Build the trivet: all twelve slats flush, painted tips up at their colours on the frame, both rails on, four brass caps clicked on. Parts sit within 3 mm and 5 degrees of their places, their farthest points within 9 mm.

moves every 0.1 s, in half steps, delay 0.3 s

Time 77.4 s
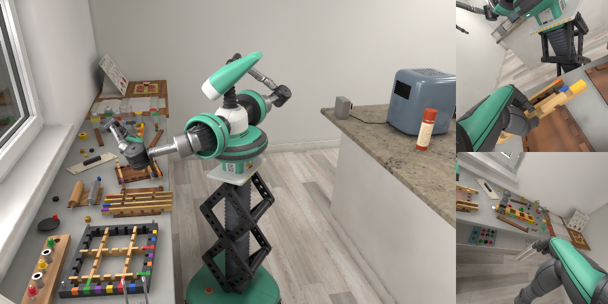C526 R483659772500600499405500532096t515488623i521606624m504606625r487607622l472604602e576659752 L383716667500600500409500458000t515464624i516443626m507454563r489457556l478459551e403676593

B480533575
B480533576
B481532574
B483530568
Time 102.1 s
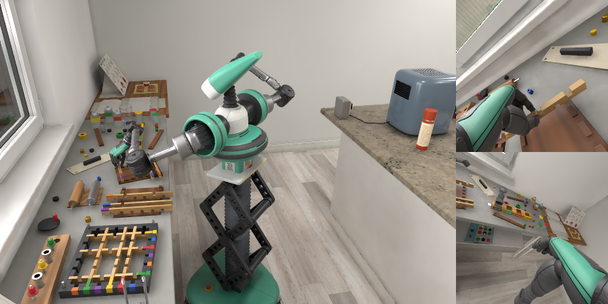C526 R491659776500600500407500538096t515488623i521606624m504606625r487607622l472604602e581659753 L358724666500600500593500537000t515463624i516442625m506456565r490459557l479460552e404683592

L527498370499470498500t501491497r499499499l500499500
L529500369500470500500
L529500369500470500500
L529498369499472498500
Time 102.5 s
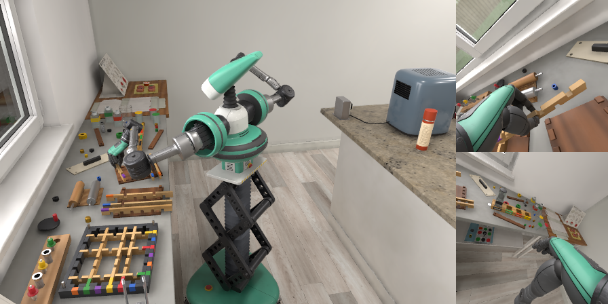C526 R491659776500600500407500537096t515488623i521606624m504606625r487607622l472604602e581659753 L363716645500600500586500551000t515463624i516442625m507455563r490458557l478459551e408677575

L529498369499472498500
L527498370497470499500
L527498370498470501500
L527498370500472500500
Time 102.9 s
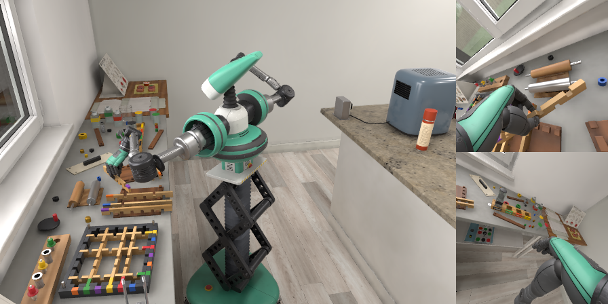C526 R491659776500600500407500537096t515488623i521606624m504606625r487607622l472604602e581659753 L368716618500600501574500568000t515463624i516442625m507455563r490458556l478458551e419667555

L527498370500472500500e589424463
L528498372499470498500
L528498372499470498500
L527498370500472500500
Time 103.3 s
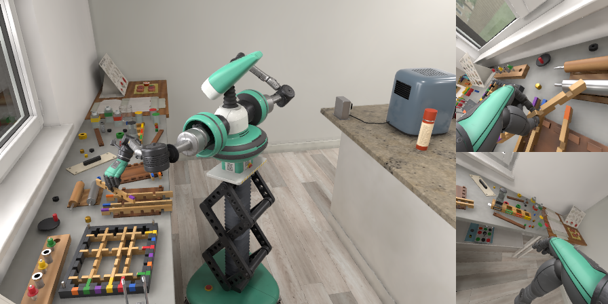C526 R491659776500600500407500537096t515488623i521606624m504606625r487607622l472604602e581659753 L374716591499600500558500581000t515463624i516442625m507455563r490458556l478458551e436649542

L527498370500472500500
L528498372500472500500
L530498371500472500500
L528498372498472501500
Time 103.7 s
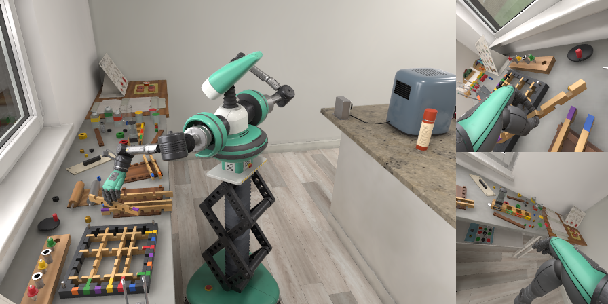C526 R491659776500600500407500538096t515488623i521606624m504606625r487607622l472604602e581659753 L380716564500600500540500592000t515463624i516442625m507455563r490458556l478458551e454636538

L528498372497470499500
L528498372499470498500
L528498372500472500500
L525502380498474501500
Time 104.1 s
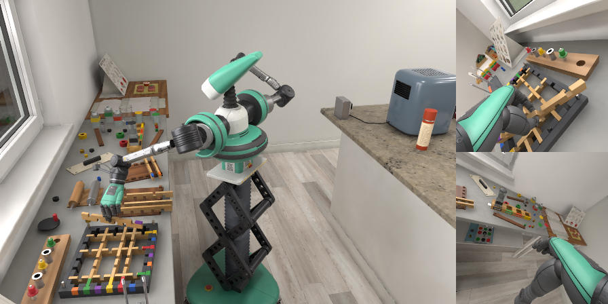C526 R491659776500600500407500537096t515488623i521606624m504606625r487607622l472604602e581659753 L385716537500600500520500598000t515463624i516442625m507455563r490458556l478458551e465630538

L520522411498480501500
L512542450498488501500
L502536481
hold
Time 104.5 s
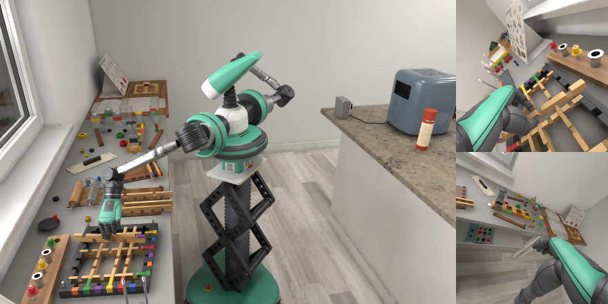C526 R491659776500600500407500537096t515488623i521606624m504606625r487607622l472604602e581659753 L391716510500600500500500600000t515463624i516442625m507455563r490458556l478458551e468629538

hold
hold
hold
hold
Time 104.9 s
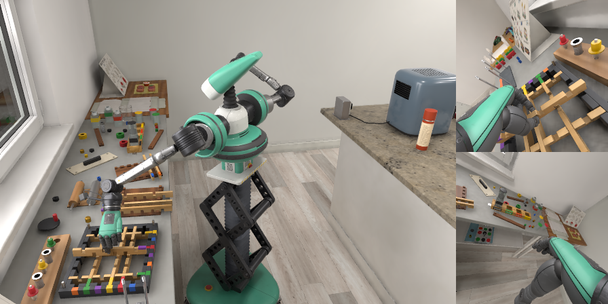C526 R491659776500600500407500538096t515488623i521606624m504606625r487607622l472604602e581659753 L392722503500600500494500600000t515463624i516442625m507455563r490458556l478458551e466632538

L502506499502500499500
L504512500503498496500
L504516500503498496500
L504516500
